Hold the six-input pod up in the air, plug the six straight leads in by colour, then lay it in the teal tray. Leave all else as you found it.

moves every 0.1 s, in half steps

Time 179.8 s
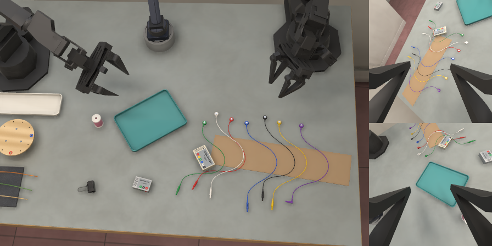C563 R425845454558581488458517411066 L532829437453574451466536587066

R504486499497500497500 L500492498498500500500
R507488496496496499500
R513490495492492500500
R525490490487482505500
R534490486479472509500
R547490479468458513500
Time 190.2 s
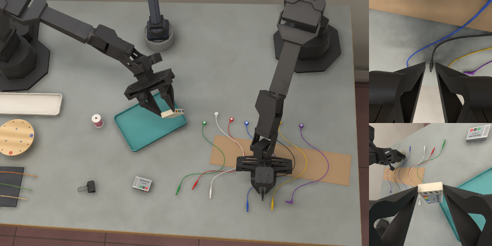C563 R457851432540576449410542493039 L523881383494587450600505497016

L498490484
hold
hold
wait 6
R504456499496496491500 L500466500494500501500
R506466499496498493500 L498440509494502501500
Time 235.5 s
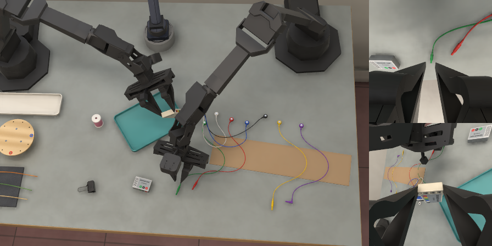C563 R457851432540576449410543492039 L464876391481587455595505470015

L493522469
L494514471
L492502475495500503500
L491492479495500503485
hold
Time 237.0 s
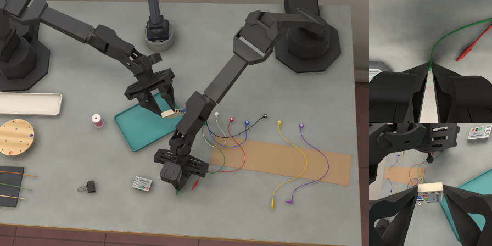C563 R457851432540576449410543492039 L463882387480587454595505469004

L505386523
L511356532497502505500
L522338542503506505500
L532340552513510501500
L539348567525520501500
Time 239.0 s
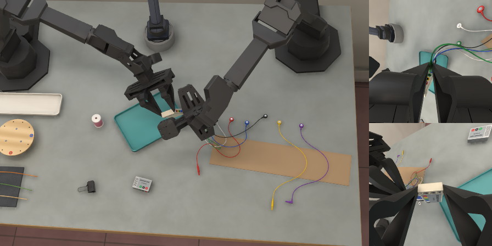C563 R457851432540576449410543492039 L472848438469576557537565433004

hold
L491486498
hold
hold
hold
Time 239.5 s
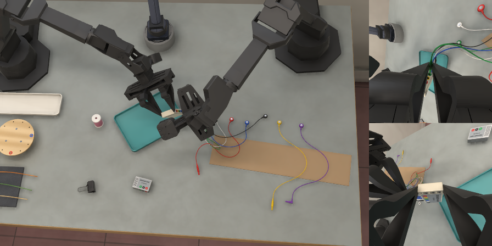C563 R457851432540576449410543492039 L472848437469576557537565433004

hold
hold
hold
hold
hold
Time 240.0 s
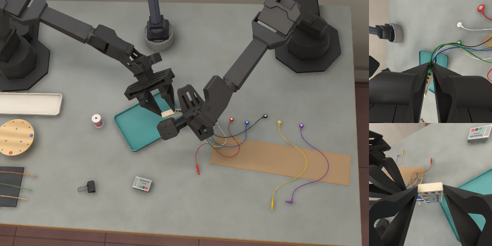C563 R457851432540576449410543492039 L472848437469576557537565433004

hold
hold
hold
hold
hold
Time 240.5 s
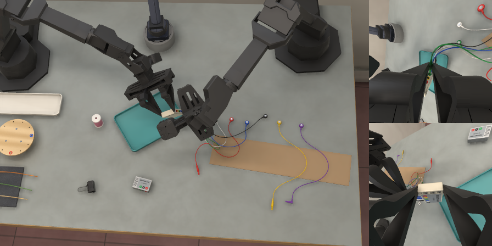C563 R457851432540576449410543492039 L472848437469576557537565433004

hold
hold
hold
hold
hold
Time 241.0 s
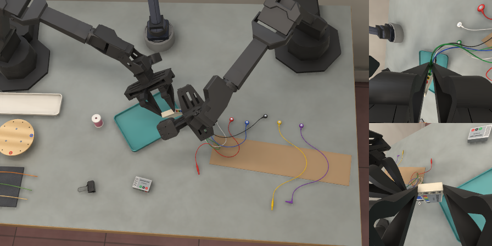C563 R457851432540576449410543492039 L472848437469576557537565433004

hold
hold
hold
hold
hold
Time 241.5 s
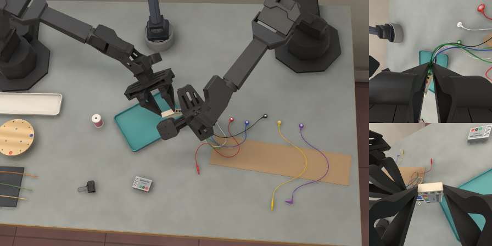C563 R457851432540576449410543492039 L472848437469576557537565433004

hold
hold
hold
hold
hold
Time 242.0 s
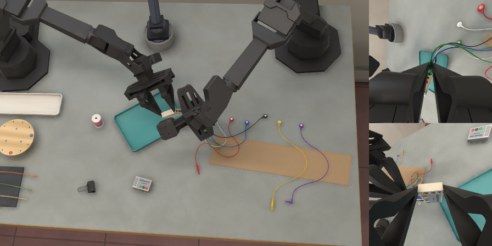C563 R457851432540576449410543492039 L472848437469576557537565433004

hold
hold
hold
hold
hold
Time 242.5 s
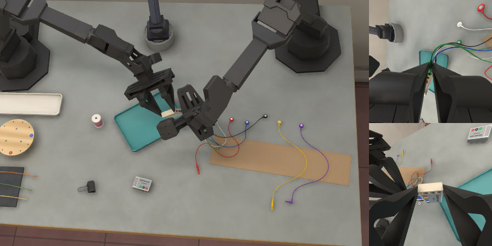C563 R457851432540576449410543492039 L472848437469576557537565433004

hold
hold
hold
hold
hold
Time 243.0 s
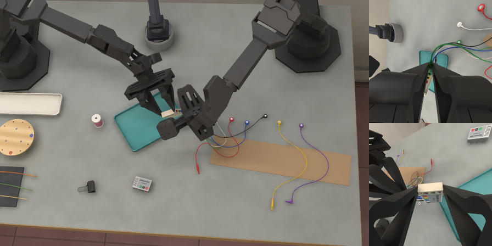C563 R457851432540576449410543492039 L472848437469576557537565433004

hold
hold
L487492499
L481496498
L477498497
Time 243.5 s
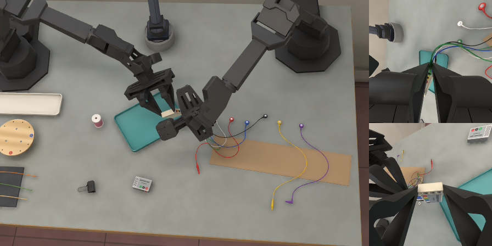C563 R457851432540576449410543492039 L471849437470576557537565434004

L477498497
L481496496
L483494496
L485492495
L485490497
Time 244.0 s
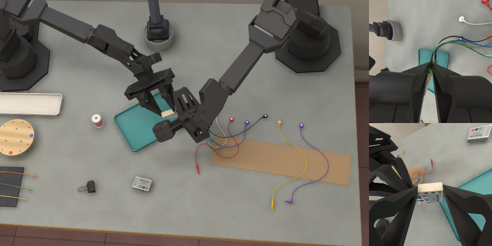C563 R457851432540576449410543492039 L469850437470576558537565434004

L485488497
L483488498
hold
hold
hold
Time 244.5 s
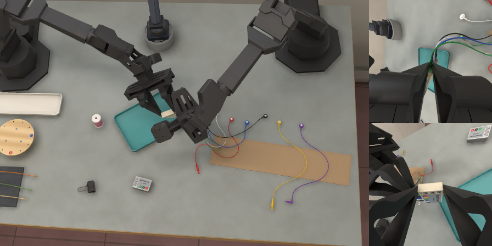C563 R457851432540576449410542492039 L468851437470576557537565434004

hold
hold
hold
hold
hold
L503472505495500505500
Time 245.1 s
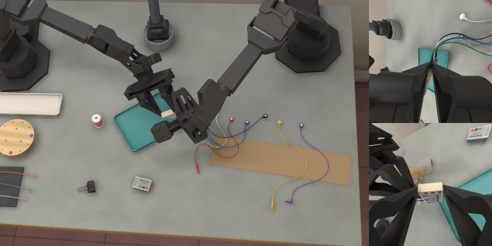C563 R457851432540576449410542492039 L468851437470576557537565434004

L514458509493502506500
L528454514
L534444515492502508500
L531446512
L522452507493502508500
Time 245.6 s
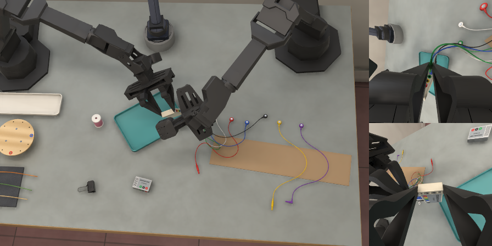C563 R457851432540576449410542492039 L472850439470576558536565433004

L504468499495500505500
L489482494497500505500
L484486493
L482488494499500504500
L485492497
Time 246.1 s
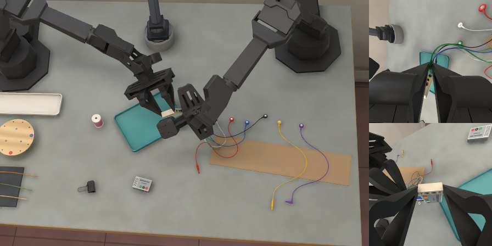C563 R457851432540576449410542492039 L471849438469576558536565433004

hold
L492486500498500502500
L494486499
hold
hold
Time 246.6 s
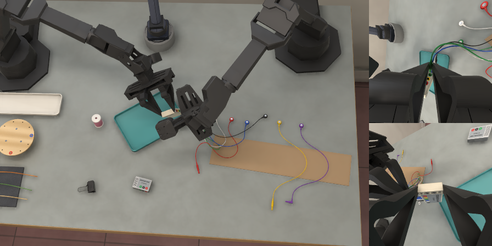C563 R457851432540576449410542492039 L471849438469576558536565434004

hold
hold
L489490498
L485494497
L483496496
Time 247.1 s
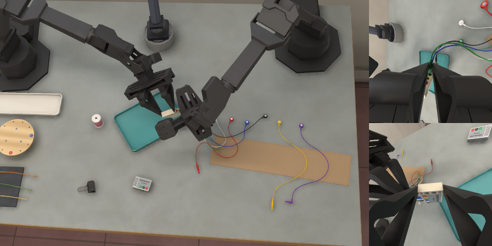C563 R457851432540576449410542492039 L470850438470576558536565434004

L481494496
L483492496
L485490497
L485490499
L485490499
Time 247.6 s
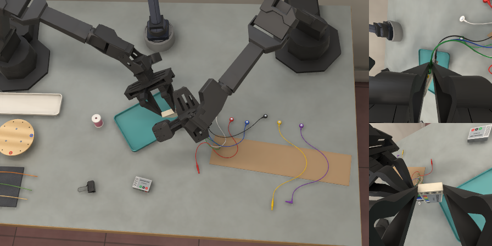C563 R457851432540576449410542492039 L468851438470576558536565434004

L485488499
L485488499
hold
hold
hold
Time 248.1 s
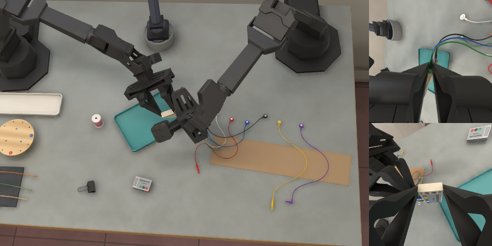C563 R457851432540576449410542492039 L468851437470576558537565434004

hold
hold
hold
hold
L489484505
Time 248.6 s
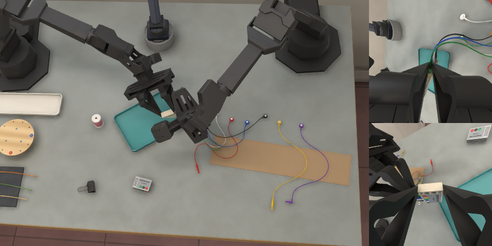C563 R456851432540576449410542492039 L468851437470576558537565434004

L489482506
hold
L487482507499502504500
hold
hold
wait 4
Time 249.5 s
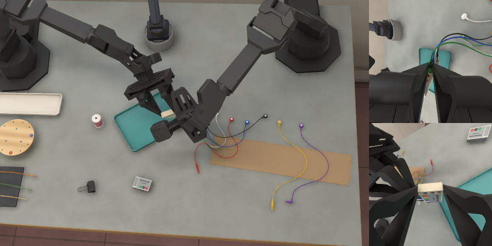C563 R457851432540576449410542492039 L467851438470576558537566434004

hold
R506466501 L487486505497502505500
R509466502 L483486506497504507500
R511462504498498490500 L481488506
R513458505 L477488507
R518456508497498488500 L473490508
R521452512497498486500 L470490511500504508500
R526448515497498484500 L468490513
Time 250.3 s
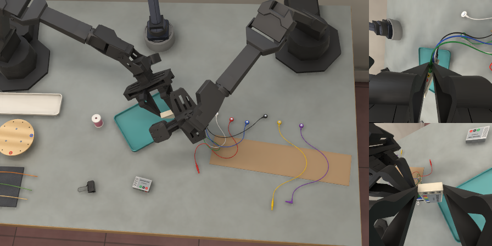C563 R456851432539577449409541492039 L466851437470576558536565434004

R531444518498496482500 L465490516
R531444520
R531446520
R528452514498500482500 L474484514498504509500
R522458507499500486500 L484476510495502507500
R517462504497502488500 L492466508492502508500
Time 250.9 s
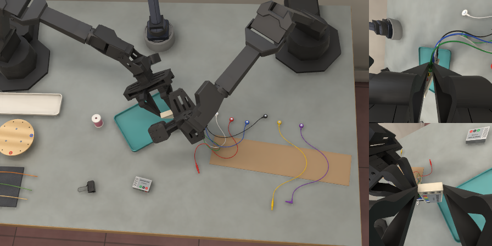C563 R456852432539577449409541492039 L466852437470575558536566434004

R513468501 L499456506490502508500
R510468500498502490500 L501452506
R510470500 L503452503
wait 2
R513464501498500490500 L489470506495502507500
R518458506497498486500 L479484509499502506500
R523454509498498484500 L472488512500502508500
R525448513498498482500 L466488514
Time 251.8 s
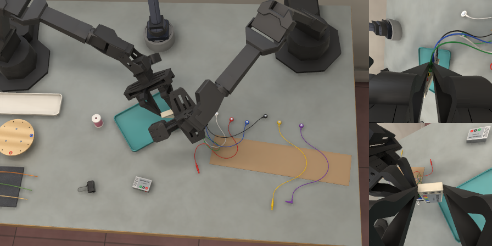C563 R456851432539577449409541492039 L466852437470576558536565433004

R528446514500500480500 L465490516
R528444516501502477500 L463490516
hold
R531444518503504477500
R531444518501502477500 L465490520502502508500
R531444520500498480500 L465490520503500505500
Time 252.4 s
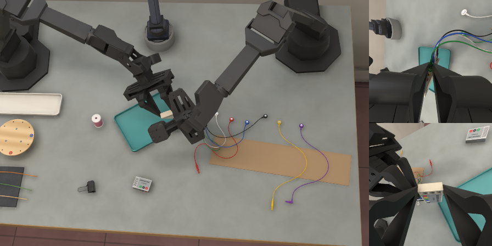C563 R456852431539577449409541493039 L466852437470576558536565433004

R531442520496494482500
R531442520495492485500 L467490519502502508500
R531442520495490485500 L467488519500504510500
R531442518 L467488519498506511500
R531442518496494482500 L467486518497508513500
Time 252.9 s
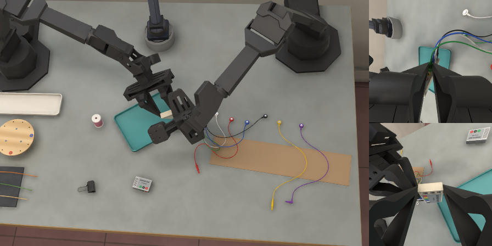C563 R456852432539577450409540491039 L465852437470575558537566434004

R531442518498498480500 L469486517497510513500
hold
R528444516498500480500 L471484517498506511500
R523450513498500482500 L479478515498502509500
R518456508499502486500 L486470511497502507500
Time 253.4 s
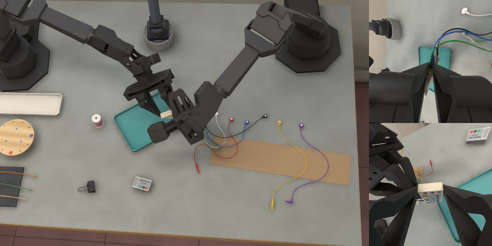C563 R456852431539577449409541491039 L465852437470575558535566433004

R513462503 L494458510493500508500
R509466502497502488500 L500448510
R508466500498502490500 L502446510492500508500
hold
hold
hold
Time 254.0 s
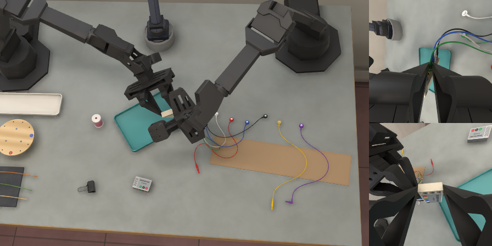C563 R457851432540576449409542491039 L466852438470576558536566433004

L498458502493500508511
L498468500495500505500
R503468495498502492500 L498470500
L500474500
L499478496497500503500
L500482492498500500500
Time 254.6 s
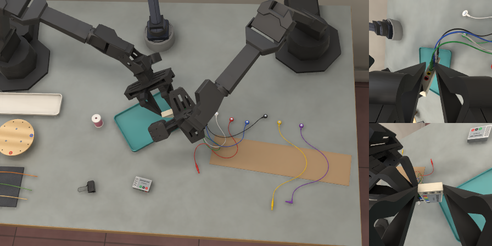C563 R457851432540576449410542492039 L466851438470576558535566433015

L502482489500500498500
L504482489
hold
L502484491498500500485
hold
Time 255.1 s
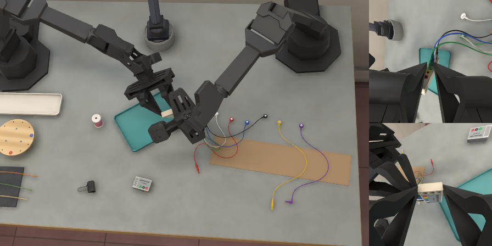C563 R457851432540576449410542492039 L467850437472576559537565434007

hold
hold
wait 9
R505466497500504490500 L497488497
R506464499499504488500
R509462502499504488500 L494488499
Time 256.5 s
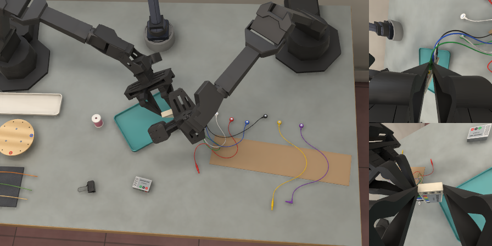C563 R457851432540576449410543493039 L467850437472576559537565434004

R511458504499502486500 L492488500
R515456505 L488490503499500504500
R518452508497500486500 L485492505
R521450510497498484500 L479492507
R521448514 L475492508499500506500
R521446514 L475492508
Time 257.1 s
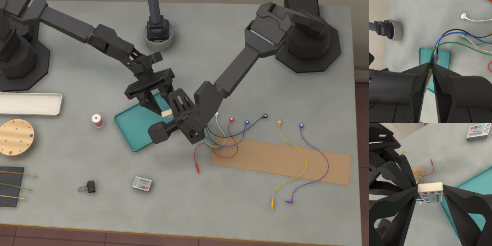C563 R457851432540576450410544494039 L466850437472575559537566434004

hold
R516454509497498486500 L485486505497500505500
R511460504498500490500 L490478502495500505500
R506466499 L497466503493502506500
R503470495498500492500 L500454502490502508500
R501470494 L502452502
R498472492497502495500
L503452503
hold
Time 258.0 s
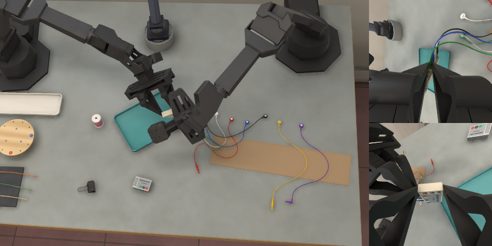C563 R457851432541576449411544494039 L467850437472576559537565434004

hold
R502468498497500495500 L490470502495500505500
R506462501498500492500 L482486502499500504500
R511458506498498490500 L476490503
R516454509497498488500 L473492506499500506500
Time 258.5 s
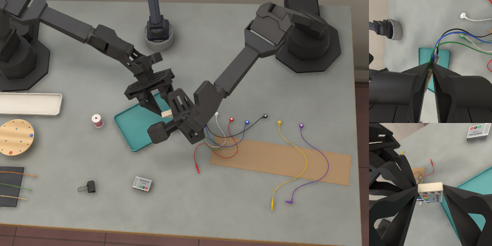C563 R457851432540576449410544495039 L466850436472576559537565434004

R521450514497496486500 L474490510
R526448517497496484500 L474490512
R526446517 L474490512500502508500
hold
R521452510497498486500 L483484508497502507500
R515460505497498488500 L491478506
R511466502498500490500 L497466507493502508500
R506468499496500493500 L501456506492502508500
R504470499 L503454505
hold
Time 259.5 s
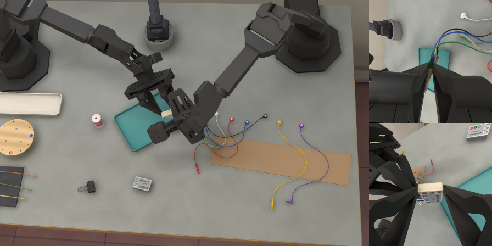C563 R457851432540576449410544495039 L466850437472576559537565434004

L503454503
R501472496
hold
hold
R499472496497498497500 L500454502492502508512
R499470496495496497500 L500458502
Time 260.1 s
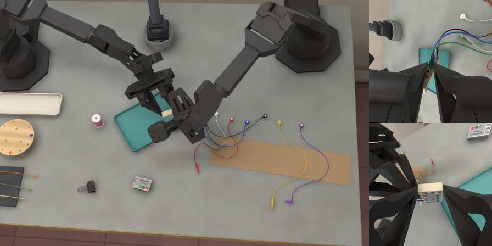C563 R457851432541576449410544494039 L467850437472576559537565433013

L496468499495500507500
L494478493497498505500
R502470498 L497468486499498504500
L501450475497498505500
L514422462491494504500
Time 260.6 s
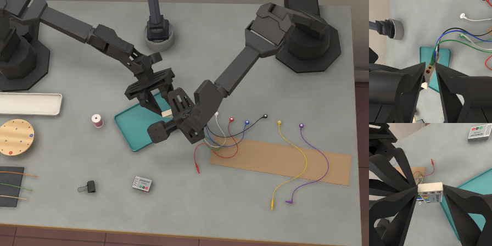C563 R457851432541576449410543493039 L466847435471576558537565433016

L528402449482486504500
L541418436475472499500
L551444423468456495500
L567468403459440491500
L586492387452428486500
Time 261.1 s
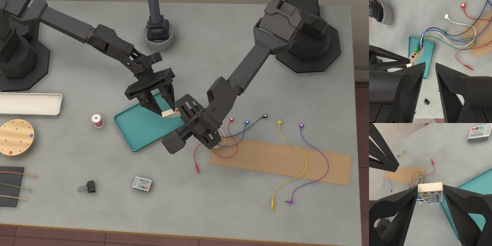C563 R457851432541576449410543493039 L473842423466584543553555436016

L608508370445420483500
L631516360439418483500
L650518364435420484500
L665520373435426484500
L670518389435434486500
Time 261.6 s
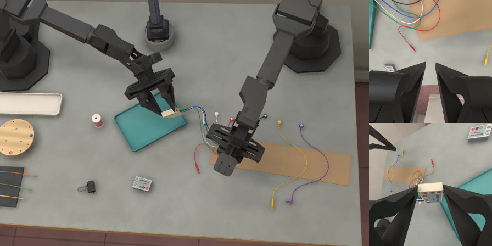C563 R457851432541576449410543493039 L497853398469595494588526460016

L667514402437444485500
L651510422444454488500
L630512439451464490500
L601534455464474494500
L575556469474484493500
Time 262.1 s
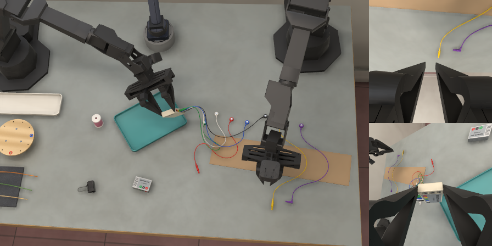C563 R457851432541576449410543493039 L526865383487589456599507486016

L546554477485490495500
L527550484
L514532489
L507514492
hold
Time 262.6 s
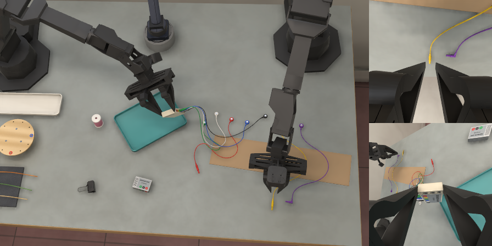C563 R457851432541576449410543493039 L531873380490587452599505488016

hold
hold
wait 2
L498496480492498502500
L492500465490498502500
L488512456488496503500
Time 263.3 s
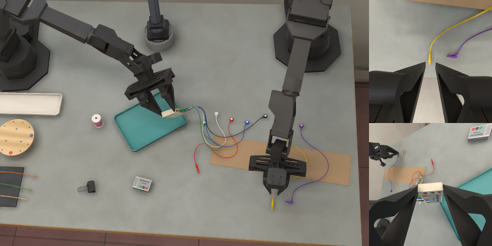C563 R457851432541576449410543493039 L530874379490587451599505489016

L487520452
L489522459
L491518469494498501500
L493508477
L496500480494498501484
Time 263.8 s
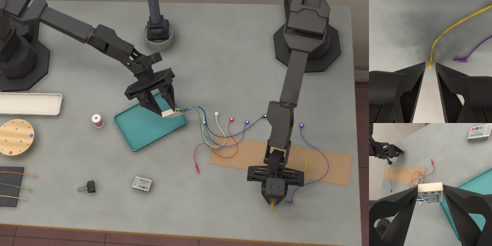C563 R457851432541576449410543493039 L530881374491586450599505491016

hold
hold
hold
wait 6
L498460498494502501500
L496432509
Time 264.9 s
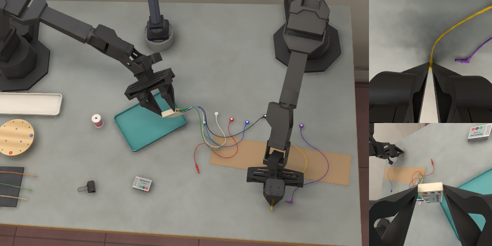C563 R457851432541576449410543493039 L530881374491586450599505491004

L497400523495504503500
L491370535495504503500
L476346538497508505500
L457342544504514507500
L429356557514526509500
